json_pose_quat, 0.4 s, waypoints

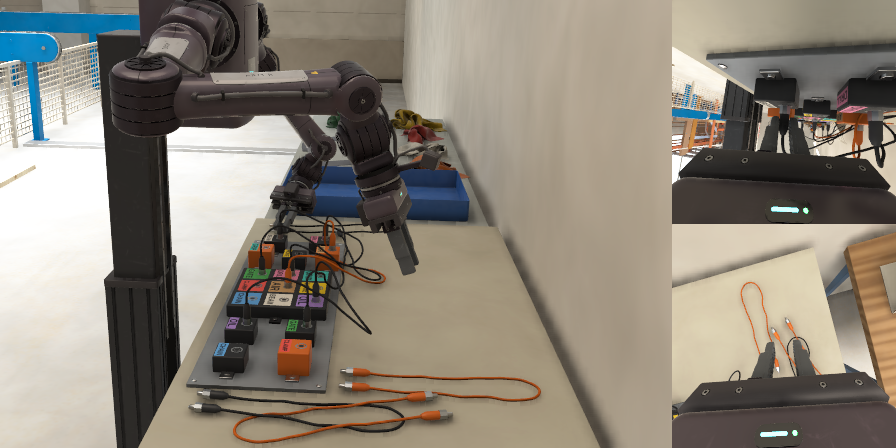R 441 -417 251, 37 -6 -93, -17 -99 0, 25. L 150 322 63, -23 -85 -48, 97 -25 -2, 14. Base. Camera 385 -1541 670, -5 95 -31, 100 6 2
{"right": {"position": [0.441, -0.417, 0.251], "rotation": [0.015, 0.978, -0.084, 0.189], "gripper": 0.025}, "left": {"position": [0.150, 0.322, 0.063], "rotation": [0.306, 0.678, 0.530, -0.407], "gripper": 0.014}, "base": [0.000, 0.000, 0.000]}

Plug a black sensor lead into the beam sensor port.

{"right": {"position": [0.441, -0.417, 0.252], "rotation": [0.016, 0.978, -0.084, 0.189]}, "left": {"position": [0.149, 0.322, 0.064], "rotation": [0.287, 0.688, 0.541, -0.388], "gripper": 0.000}}
